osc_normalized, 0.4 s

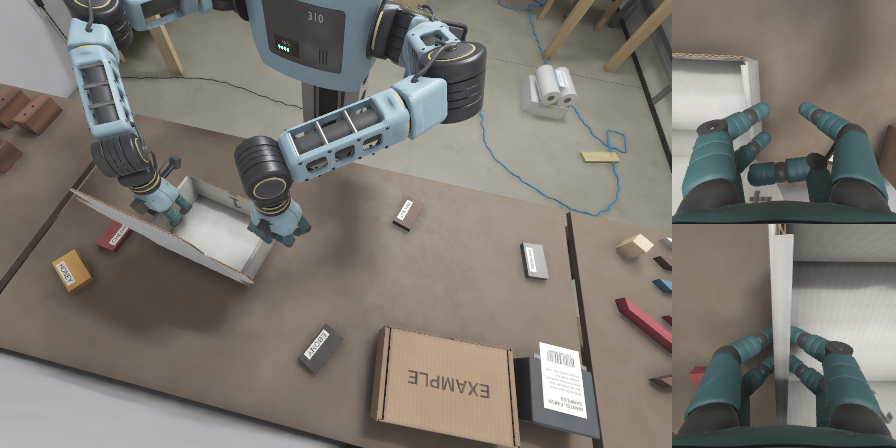R 554 -148 827, 0 0 -100, 0 100 0, 4, tips 19 -12 131, 19 9 131, -19 8 131, -19 -12 131. L 534 142 928, -1 2 -100, -1 100 2, 28, tips 19 23 131, 19 -22 130, -19 -23 130, -19 -21 85. Base. Camera 739 310 1489, -43 -12 -89, -38 92 6

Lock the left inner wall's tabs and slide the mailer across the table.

[0.006, 0.009, -0.002, 0.000, 0.000, 0.000, 1.00, 0.000, 0.000, 0.000, 0.000, 0.010, 0.002, 0.000, 0.000, 0.000, 0.000, 0.000, 0.000, 0.011, 0.012, -0.003, 0.000, 0.000, 0.000, 0.49, 0.000, 0.000, 0.000, 0.000, 0.000, 0.000, 0.000, 0.000, 0.000, 0.000, 0.000, 0.000, 0.149, 0.013, 0.266]
